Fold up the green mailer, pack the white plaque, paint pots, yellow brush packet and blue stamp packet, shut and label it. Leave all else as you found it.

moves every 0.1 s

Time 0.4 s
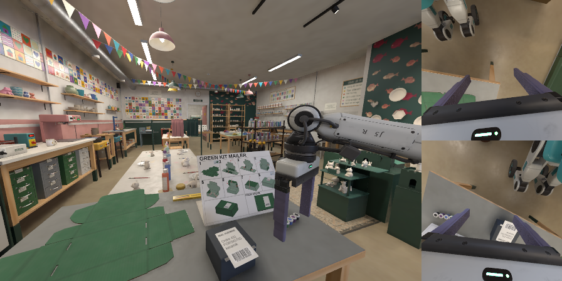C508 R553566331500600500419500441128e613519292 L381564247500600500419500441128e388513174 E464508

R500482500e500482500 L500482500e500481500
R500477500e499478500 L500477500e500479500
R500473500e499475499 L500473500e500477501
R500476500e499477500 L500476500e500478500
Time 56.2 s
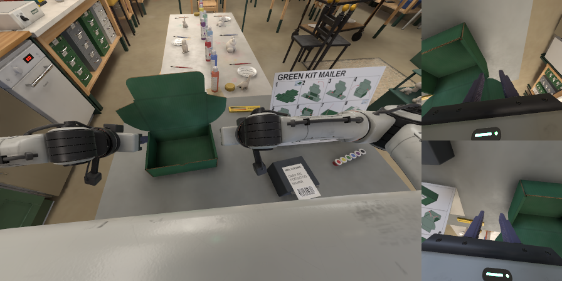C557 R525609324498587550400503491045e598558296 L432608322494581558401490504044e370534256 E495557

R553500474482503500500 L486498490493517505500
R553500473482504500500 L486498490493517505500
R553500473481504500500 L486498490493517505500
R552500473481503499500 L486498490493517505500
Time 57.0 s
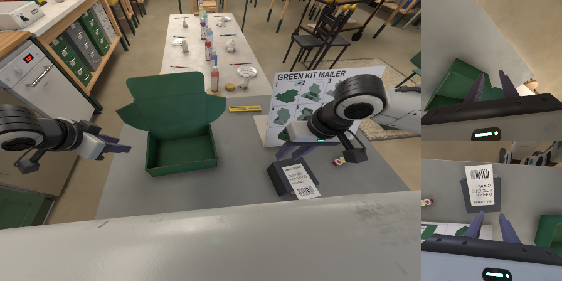C557 R566608303500600504400500500045e631542264 L421606314506591541415483551044e364530236 E495557

R517500492494501499500 L495499497497506502500
R508500496
hold
R500500500499500500500 L500501500
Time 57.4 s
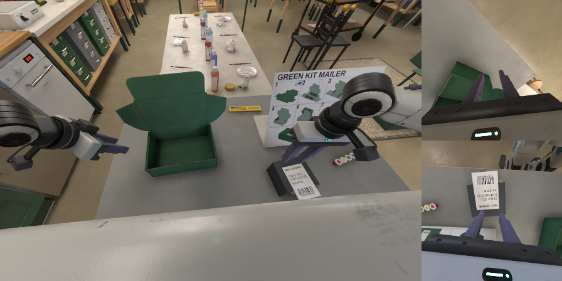C557 R569608301500600501400500500045e632540261 L420606314507592539418483554044e364530235 E495557

hold
R500500501500500500500
hold
B499500503
B498500509
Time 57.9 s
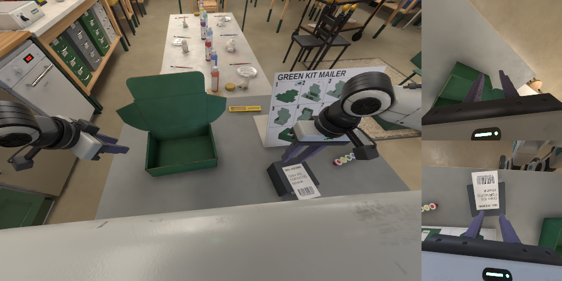C557 R569608302500600500400500500045e632541261 L420606314507592539417483554044e364530235 E495557

B498500515
B497500521
L499500500 B496500528
B495500534
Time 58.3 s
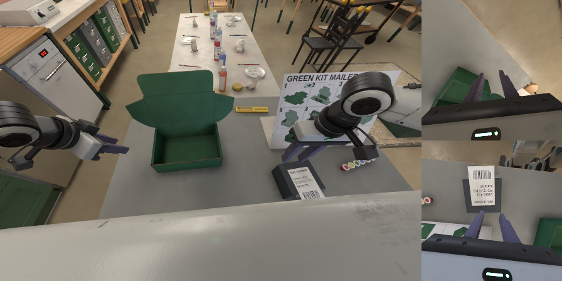C557 R569608301500600500400500500045e632541261 L420606314507592539417483554044e363530235 E495557

R499500500 B494500539
B492500544
B492499550
L500500499 B491499555
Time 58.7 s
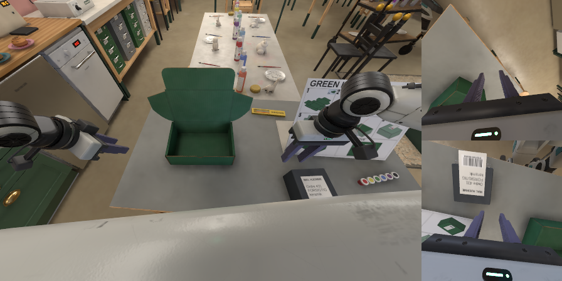C557 R569608302500600500400500500045e631541264 L420606314507592539417483554044e363530231 E495557

B491499559
B490500563
B489500568
B488499572
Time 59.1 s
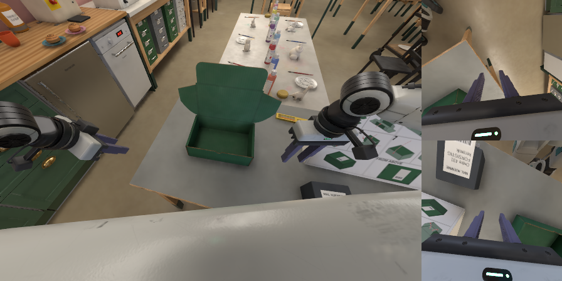C557 R569608302500600500400500500045e632541261 L420606314507592539417483554044e363530234 E495557

L499500499 B488499575
R500500500 B488499577
B488499579
B487499581
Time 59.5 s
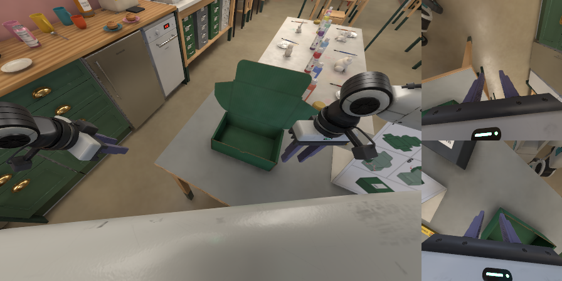C557 R569608302500600500400500500045e631541265 L420606313507592539417483554044e363530229 E495557

R500500500 B487499583
B487499585
B487499585
B486499585
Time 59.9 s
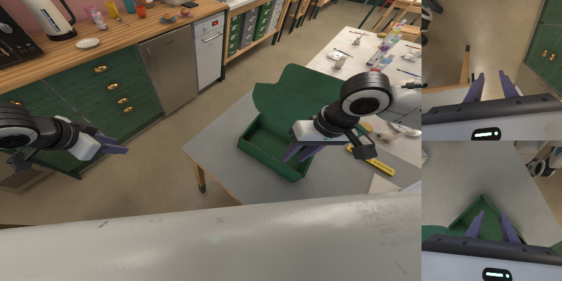C557 R568608302500600500400500500045e632541262 L420606313507592539417483554044e363530234 E495557

B486499585
B487499584
B487499582
B487499581
